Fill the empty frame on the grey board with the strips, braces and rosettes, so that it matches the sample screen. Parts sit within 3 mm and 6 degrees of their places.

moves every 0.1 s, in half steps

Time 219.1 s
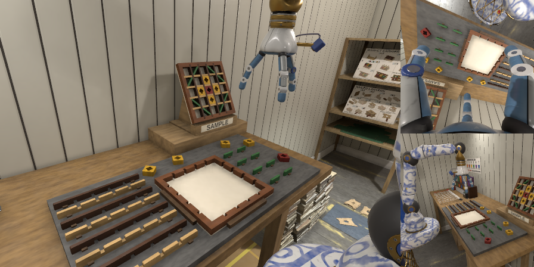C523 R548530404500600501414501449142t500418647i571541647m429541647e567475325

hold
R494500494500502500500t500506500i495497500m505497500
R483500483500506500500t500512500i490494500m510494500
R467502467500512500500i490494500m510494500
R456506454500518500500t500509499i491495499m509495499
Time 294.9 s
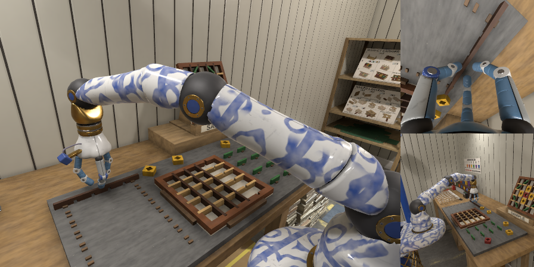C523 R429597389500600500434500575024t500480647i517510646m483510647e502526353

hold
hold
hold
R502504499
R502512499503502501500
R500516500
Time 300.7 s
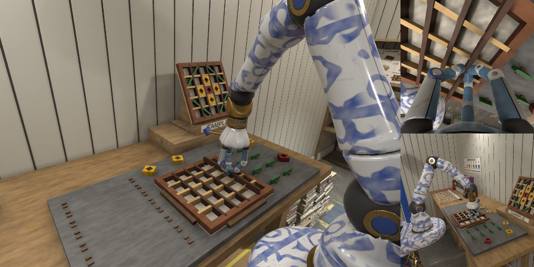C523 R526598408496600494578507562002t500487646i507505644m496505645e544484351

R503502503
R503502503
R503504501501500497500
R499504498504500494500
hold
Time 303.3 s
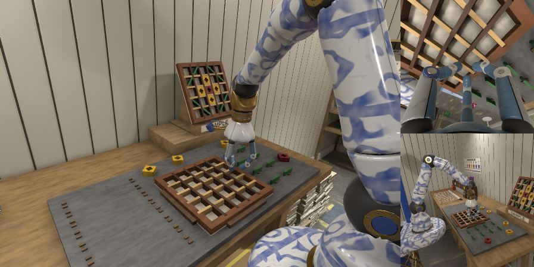C523 R531592409499600497563503577024t500480646i517510646m483510646e549481348

R530494502500464500500
R533496503500464500500
R532498501502464499500
R530498502503464501500
R530498502500464500500
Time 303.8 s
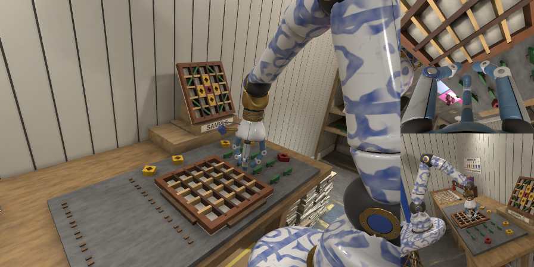C523 R540591409499600498533502594024t500480646i518510646m483510646e554480347

R532498501500464500500
R532498501500464500500
R532500501500464500500
R530500502502464499500
R530500502502464499500
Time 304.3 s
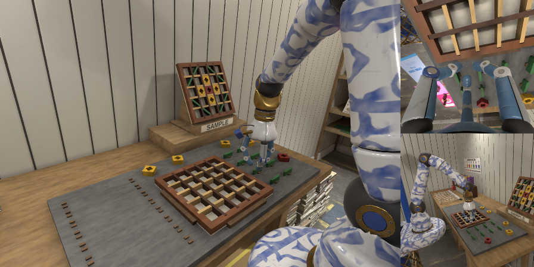C523 R549591410500600498498502600024t500480646i518510646m483510646e558479347

R532502501500464500500
R532504501501464502500
R532504501501464502500
R530504502502464499500
R530506502502464499500
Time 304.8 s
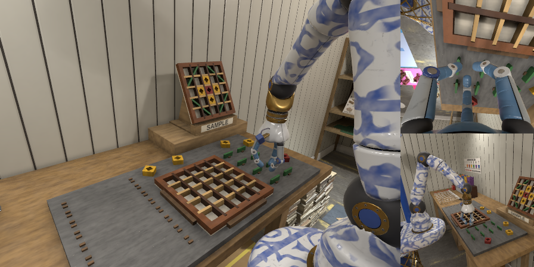C523 R557592411500600499464501593024t500480646i518510646m483510646e562478348

R528510501500464500500
R526516501500464500500
R520518501502468499500
R511518500502474499500
R504514499500484500500
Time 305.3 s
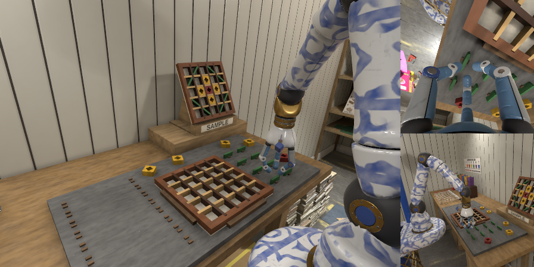C523 R563596411500600500437500577024t500480646i518510646m483510646e564479351

R500506500500494500500
hold
hold
hold
hold
R499508498
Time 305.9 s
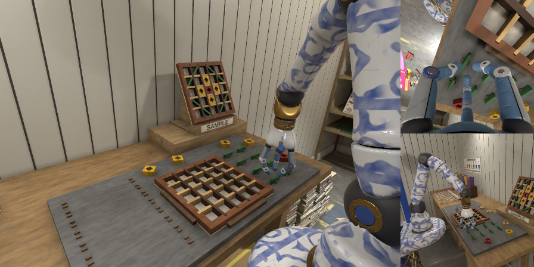C523 R563597411500600500435500576024t500480646i518510646m483510646e564479351

R501514496
R501518497
R500520500t500502500i498499500m502499500
R500516500t500505500i496498500m504498500
R500510500
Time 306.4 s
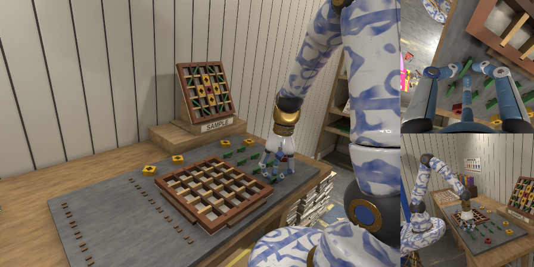C523 R563602410500600500435500576021t500482646i516509646m484509646e563480354

Rt500505500i496498500m504498500
R500502500t500505500i496498500m504498500
Rt500502500i496498500m504498500
Rt500499500i496497500m500499500
Ri496497500m499500500
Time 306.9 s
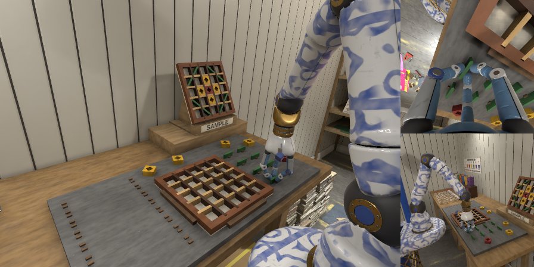C523 R563602410500600500435500576012t500485647i511507647m489507647e562481355

Ri495496500
Ri495496500
R500496500t500506497i495496496m506496497
R500482500t500512494i490493492m512492493
R497468499t500516492i487491489m516490490
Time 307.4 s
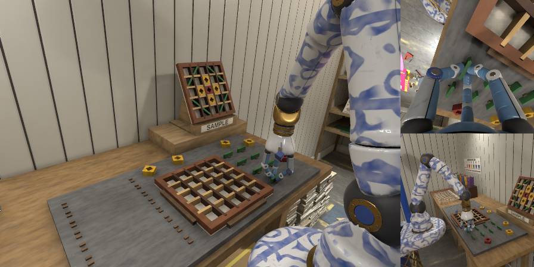C523 R563601410500600500435500576006t500485646i505505645m491506645e563480353

R492460494500502500500i490491492m512492493
R485458486500508500500m509493494
R467466472498518501500t500513494i491490493
R448474457494526502500m509492494
R434482447494532502500
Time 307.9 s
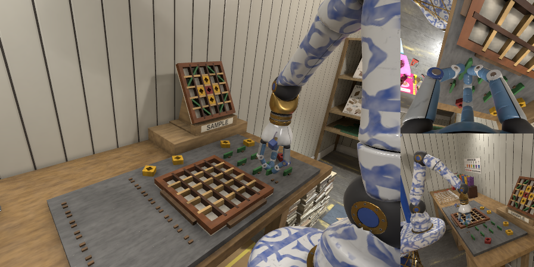C523 R556591404499600499444501583004t500486646i505505645m493506644e565476343

R427488439494536502500t500513493i491489492m508491494
R424494436493536505500
R422498436493536505500i492488492
R422500436495538504500
R424504436495538504500
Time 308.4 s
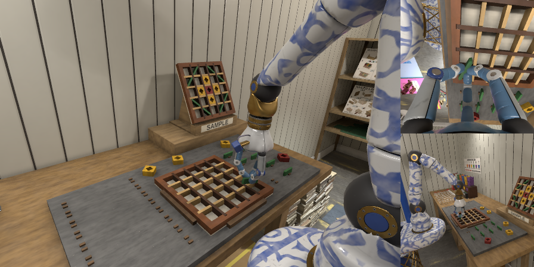C523 R537589388496600496473503596004t500486646i505505645m493505644e565474334

R430508442493534505500
R438512450495530504500i493488493m507491495
R452516460497524503500
R466520470496518501500
R479520484496514501500
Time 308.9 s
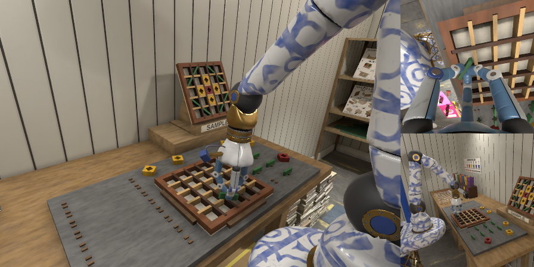C523 R520593374493600494502507600004t500486646i505504645m493505645e562475333

R492518494497510503500
R499510498499504503500t500514493i494487493m506491495
hold
hold
hold
hold
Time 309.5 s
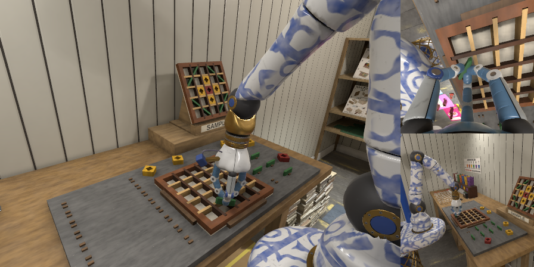C523 R519596373491599493506508599004t500486646i505504645m493505645e561475334

Rt500515492m505491495
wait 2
R499506503497502499500
R497510503497504497500i495487494m504491496
R499506503
R502502499499502498500
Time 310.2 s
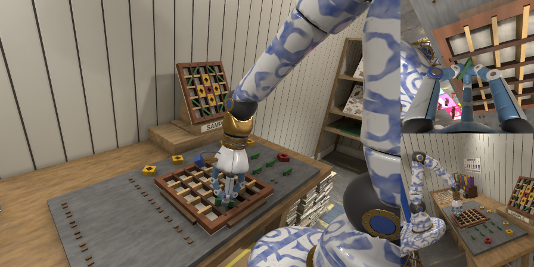C523 R519597373493599491509509599004t500486646i506504645m493505645e559476336

R502502499499502490500
R496504501498500484500
R496504501500500487500
R499502503m503490496
R500502500504500499500
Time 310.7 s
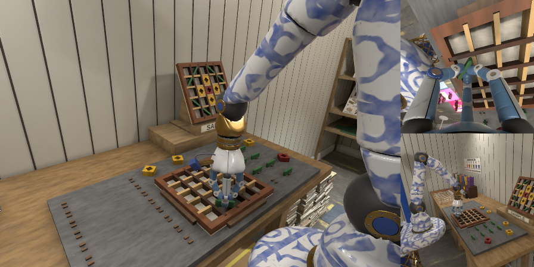C523 R519598374501600491510509599004t500486646i506504645m493504645e555477337

R499502498506500500500
R499502496
R501504497502500499500
hold
R500500500
hold
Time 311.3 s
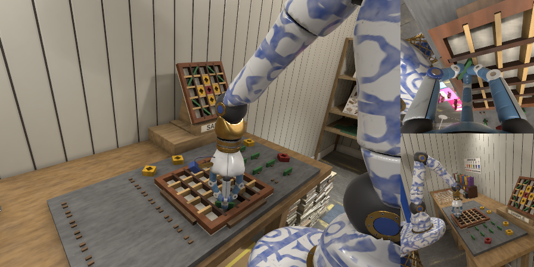C523 R519599373502600494510506599004t500486646i505504645m493504645e555476337

hold
Rt500512494i496491496m503495498
Rt500504498i499497499m501497499
Rt500499500i501500500m499500500
Rt500499500i501501500m499500500
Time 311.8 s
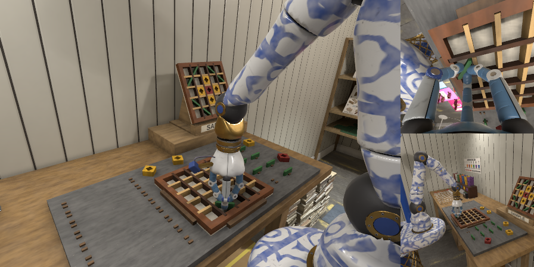C523 R519599373502600494510506599007t500484647i506505645m492505645e555477337

Rt500499500i502501500m498501500
Rt500498500i502501500m498501500
Rt500495499i507503500m493503500
Rt500494500i509504501m492504501
Rt500497500i508504501
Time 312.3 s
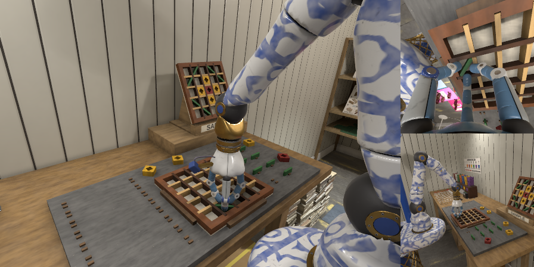C523 R519599373502600494510506599020t500478647i513508645m485508645e555477337

Rt500501500i506503501
R500498500t500502500i505502501m497502501
R501486502i505502502
R503474503500498500500m499501501
R518472515500492500500i501501501
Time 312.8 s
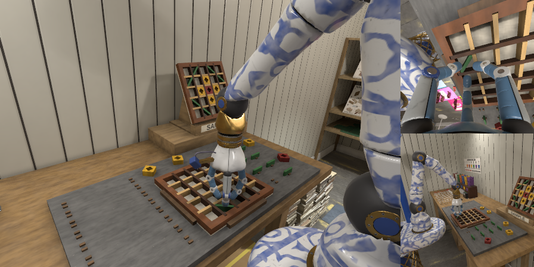C523 R519595374502600494509506599025t500480647i518510647m482510647e557476335

R536476530501486502500i499500500
R555482546501480502500
R572488559503474501500
R581494567503470501500
R584496570503468501500
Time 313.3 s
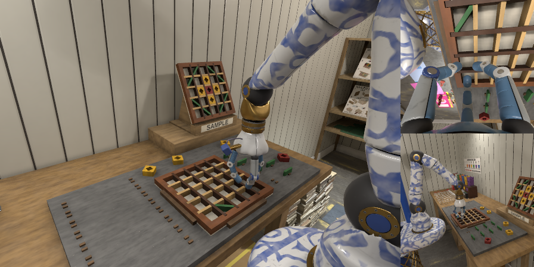C523 R537591389501600496485504599025t500480647i518510647m482510647e563475336

R584498570502468499500
R582500568502468499500
R585500572504468501500
R585502572504468501500
R582502568504470501500e497514546
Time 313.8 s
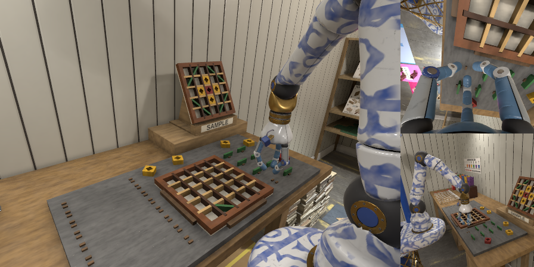C523 R560591408500600498457502590025t500480647i518510647m482510647e564477345

R579504567504470501500
R570508560502474499500
R562512550502476499500
R548518540504480501500
R536522530504486501500
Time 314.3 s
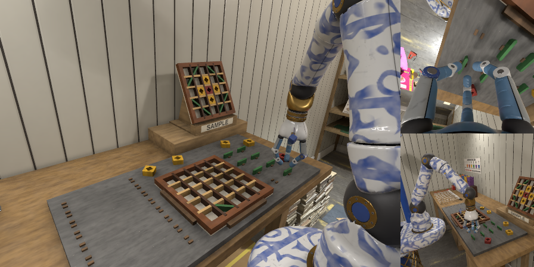C523 R577595422499600499437500578025t500480647i517510647m482510647e566482358

R518522515502492499500
R504516505502494499500
R500510500
hold
R500500500
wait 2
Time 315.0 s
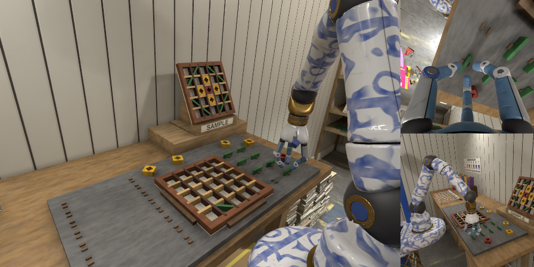C523 R578598424500600500435500576025t500480647i517510647m482510647e566484362

R500506500499498498500
R502512499
R502516499
R502518499t500503500i497498500m503498500
R500514500t500505500i495497500m505497500
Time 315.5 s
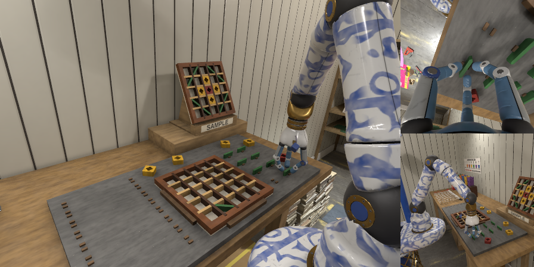C523 R579602424501600500434500575022t500481647i516510647m483510647e566485364

R500510500t500505500
Rt500505500i495497500m505497500
Rt500505500i495497500m505497500
Rt500501500i495497500m505497500
Ri499499499m505496499
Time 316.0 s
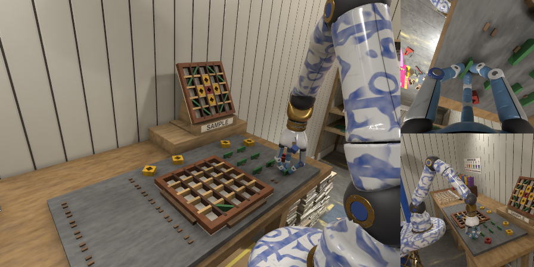C523 R579602424501600500434500575010t500485648i510507648m490507648e566485365

Rm506496499
Rt500503499i498498499m502498499
Rt500508496i492494496m506496496
R500498500t500513494i486491492m511493492
R500484500t500516492i483489489m515490489
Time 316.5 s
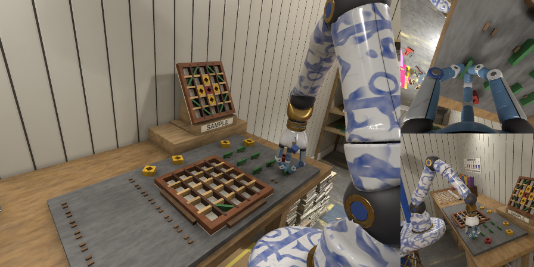C523 R579602424500600500434500575004t500486647i506505646m494505646e566485365

R497466499i487490491m513490491
R494458494500496500500m512490491
R485458486498490501500t500514493
R465462472496482499500
R449470459495474498500
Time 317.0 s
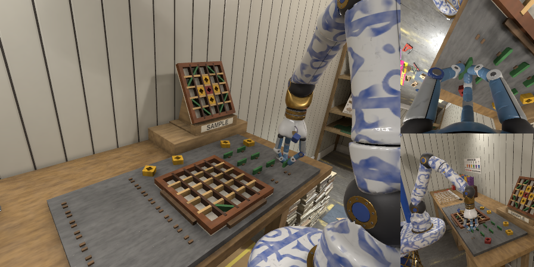C523 R573591419501600499427502568003t500486647i506505645m494505645e566481356

R435480449495468498500
R426488441493464498500i489489492m511489492
R422494436493462498500
R422498436494462500500
R423500438494464500500
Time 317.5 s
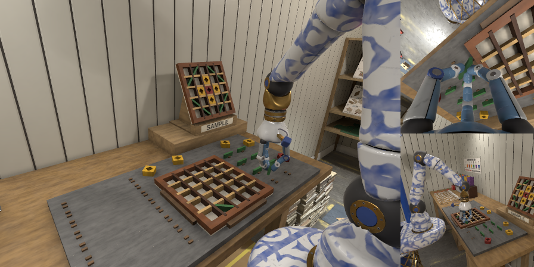C523 R553589402504600495408506539003t500486647i506505646m494505646e565476344

R425502440493466498500
R431508444493468498500
R440512451494470500500t500515492m510488491
R452516462496476499500
R467520472496482499500
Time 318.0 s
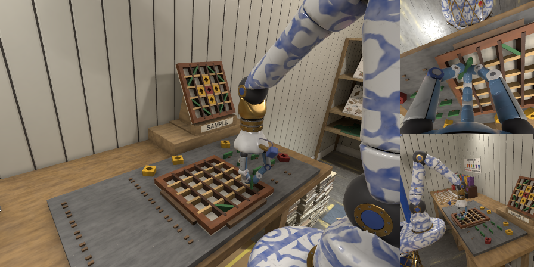C523 R537592388508599492401509512003t500486647i506504645m494504645e562476340

R480520486496486501500i486491490m514491490
R492518496498492501500
R499510498500496500500
hold
Rt500514493
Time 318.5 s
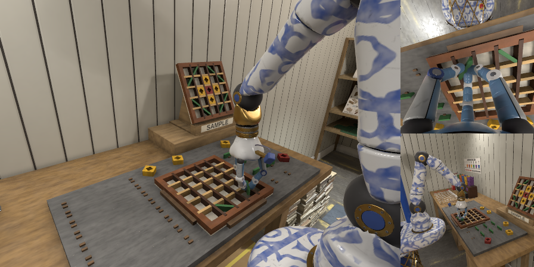C523 R535595387509599492401509506003t500486647i506505645m495505645e559477342

hold
hold
R500500500
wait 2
R500506500498500501500
R500512500496502499500
R499510503
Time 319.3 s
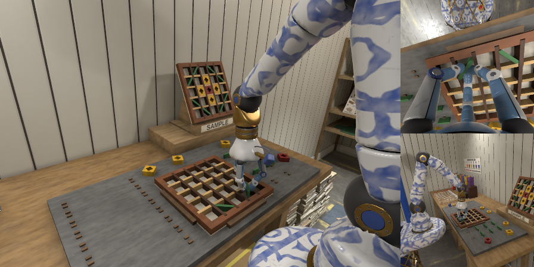C523 R535597387509599490401510507003t500486647i506505645m495505645e558477343

R499504504502500499500
R500502500510500499500
R501502496516500498500
R499502496513500500500
R497502499
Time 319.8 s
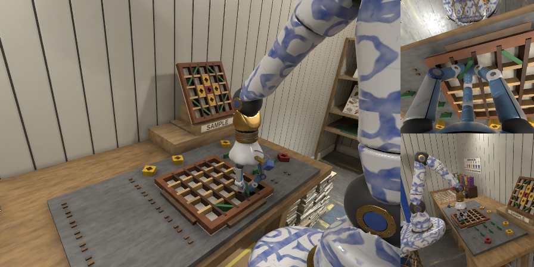C523 R535598387509600498401509508003t500486647i506505645m495505645e559477341

R500502500501500504500
R504502499500500506500
R504502499
R500504500
hold
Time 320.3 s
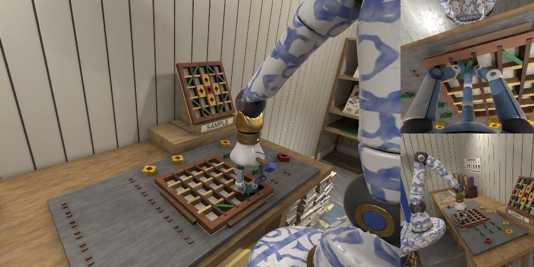C523 R535599387507600499401507508003t500486647i506505645m495505645e560476341

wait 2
Rt500507497i493495496m507495496
Rt500501500i499500500m501500500
Rt500499500i501500500m499500500
Rt500499500i501501500m499501500
Rt500498499i502501499m498501499
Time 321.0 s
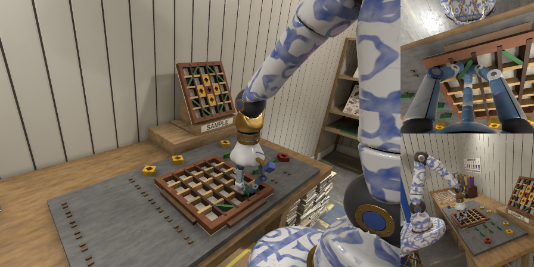C523 R535599387507600499401507508007t500484648i507506646m493506646e560476341

Rt500498499i502501499m498501499
Rt500493499i508504500m491504500
Rt500494500i509504501m491504501
Rt500497500m492503501
Rt500501500m495502501
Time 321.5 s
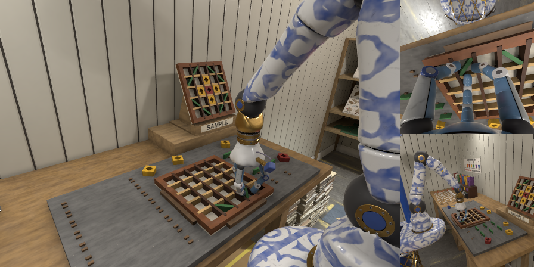C523 R535599387507600499401507508021t500477647i514509646m486509645e560476341

R500494500i504501501m495502501
R500480500i504501501m495502502
R506472511501506502500t500501500i501500501m498500501
R515472529501516502500m500499500
R521478548501526502500i499500500m501499500
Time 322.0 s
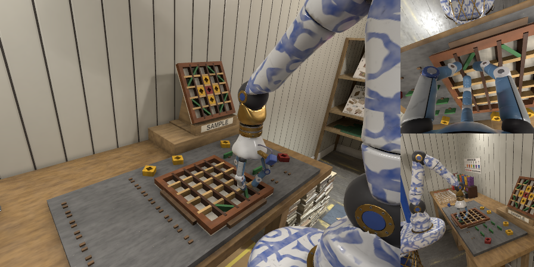C523 R536593390506600499401506513025t500480647i518510647m481510647e562476339

R526486556501532502500
R530492561503536501500m501500500
R531496563503536501500
R531500563503536503500
R531502563503536503500
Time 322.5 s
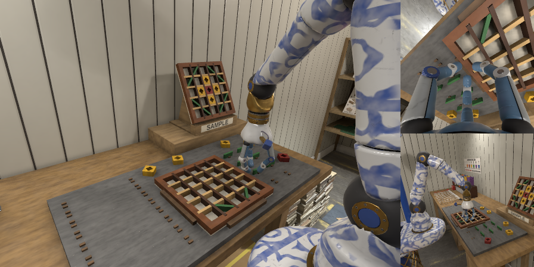C523 R544591407503600498411503545024t500480647i517510647m483510647e561478347

R530504561503536501500
R529510562503534501500
R526514554503532503500
R521520541503528503500
R514522527503520501500
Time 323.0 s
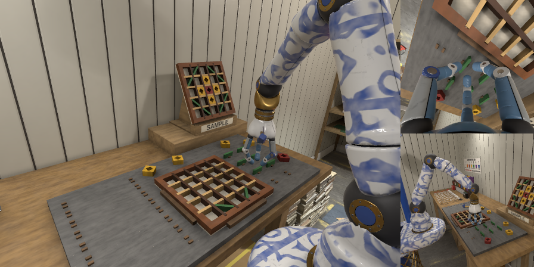C523 R551595422500600499429501571024t500480647i517510647m483510647e559483358

R507520513502514499500
R503514501502508499500
hold
hold
hold
R500500500
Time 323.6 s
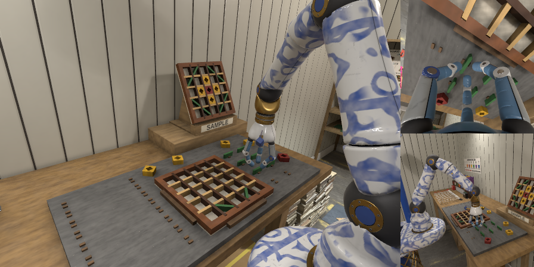C523 R552598424500600500434500575024t500480647i517510647m483510647e558484361

hold
hold
R498506501
R498512501
R498516501
R500516500t500503500i498498500m503498500
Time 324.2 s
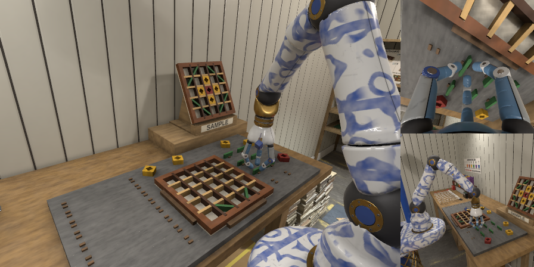C523 R552601424500600500434500575024t500480647i517510647m483510647e558485362

R500514500t500505500i496497500m505497500
R502510499t500505500i496497500
Rt500505500i495497500m505497500
Rt500505500i495497500m505497500
R500500500t500501500i495497500m505497500
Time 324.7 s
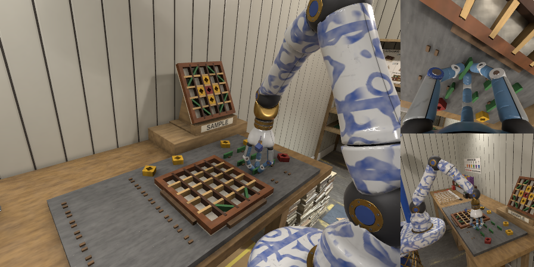C523 R552602424500600500434500575011t500486647i512507647m489507648e557486363

Rt500500499i495497499m501499499
Ri494496499
Ri494496499
Rt500505498i497497498m505496498
R500496500t500510496i492494494m511493494
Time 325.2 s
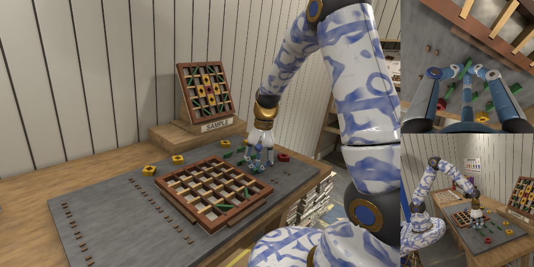C523 R552602424500600500434500575007t500484647i507505647m491506646e557486363

R500484500t500514494i488492491m515491492
R500468500500502500500m512492493
R494458494500504500500i490491492m512492492
R485456486500506500500
R468464471498512501500m512491492
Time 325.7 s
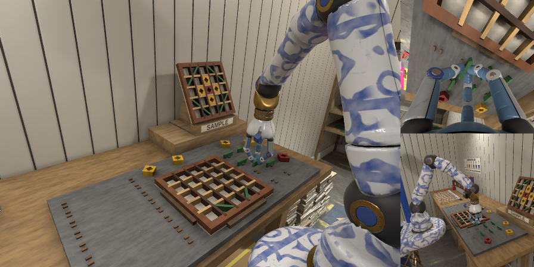C523 R549593421500600500437500578003t500486647i506505646m494505645e558483357

R454472455496520501500t500513494i489491492
R441480441495528504500t500514493i488490491m513490491
R431488431495532504500
R424494425494534502500
R424496423494532502500
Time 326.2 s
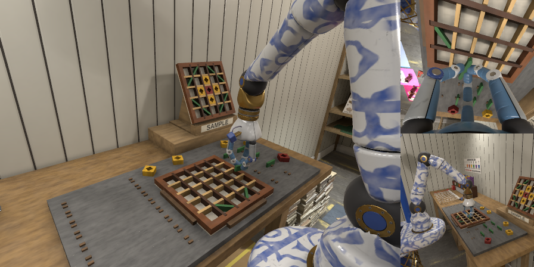C523 R534589406498600498458501591003t500486647i506504646m495505645e558478346

R424498423493532505500
R424500425493534505500
R425502427494532502500i489490492m512490491
R428504428495530504500
R437508437495528504500
